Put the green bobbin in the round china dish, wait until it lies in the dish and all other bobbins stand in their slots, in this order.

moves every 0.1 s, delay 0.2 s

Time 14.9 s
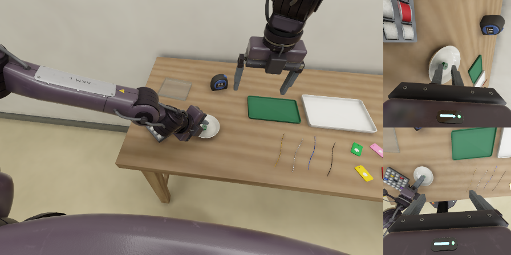C556 R546584339500600500599500487110e594508283 L513636346551574544556433549020e411545311

L497477497500500500540
L494471494500500500540
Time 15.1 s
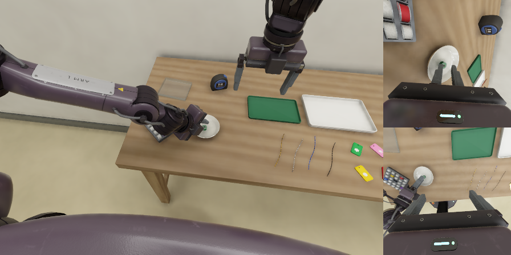C556 R546584339500600500599500487110e594508283 L513633346551574544556433548020e410543310

L493470492500500500540e491482492
L493473493500500500537e491485492
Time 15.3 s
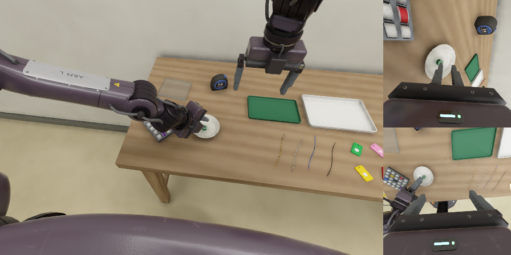C556 R546584339500600500599500487110e593508283 L512627345551574544556433549025e408540308

L494478494e492490493
L495483495
